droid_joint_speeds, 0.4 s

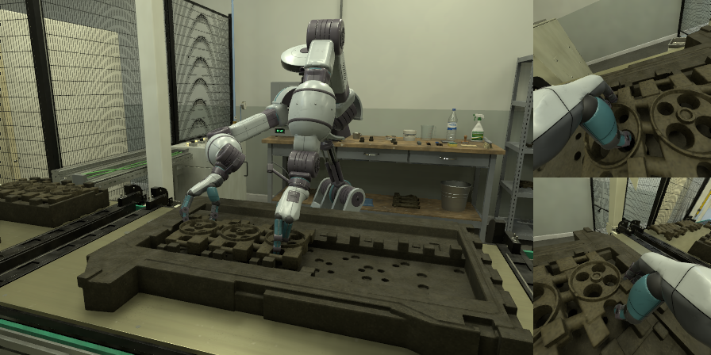R joints 94 -9 -86 71 32 -72 102, 756 414 973, 8 38 -92, 99 -16 3, 51, tips 20 32 152, 26 111 154, 2 96 155. L joints -20 147 -30 105 -3 -13 -159, 616 689 973, 18 -14 -97, -53 -85 2, 42, tips 19 -23 153, 19 -116 154, 8 -56 79. Torso joints 496. Camera 1097 1595 1411, -43 -87 -23, -90 44 0

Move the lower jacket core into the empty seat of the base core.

[0.15, -0.11, -0.07, 0.03, 0.13, -0.12, 0.15, 0.69, 0.000, 0.000, 0.000, 0.000, 0.000, 0.000, 0.000, 0.000, 0.000, 0.25, -0.09, -0.16, 0.02, -0.14, 0.12, -0.07, 0.77, 0.000, 0.000, 0.000, 0.000, 0.000, 0.000, 0.000, 0.000, 0.000, 0.000]
